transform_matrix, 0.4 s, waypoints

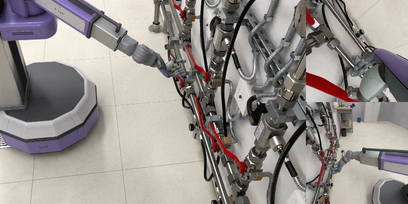R 716 -297 621, 97 23 -3, -2 -2 -100, 44, tips 15 18 122, 21 76 123, 4 78 123, -12 73 119, -27 80 107. Camera 356 -1398 1634, 14 66 -74, 99 -16 5
matrix: 0.233 -0.021 0.972 0.716 -0.972 -0.019 0.233 -0.297 0.013 -1.000 -0.025 0.621; gripper: 0.044; thumb: 0.015 0.018 0.122; index: 0.021 0.076 0.123; middle: 0.004 0.078 0.123; ring: -0.012 0.073 0.119; little: -0.027 0.080 0.107

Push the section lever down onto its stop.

matrix: 0.065 -0.024 0.998 0.708 -0.983 0.171 0.068 -0.396 -0.172 -0.985 -0.012 0.595; thumb: 0.015 0.017 0.122; index: 0.021 0.077 0.123; middle: 0.004 0.077 0.123; ring: -0.013 0.078 0.120
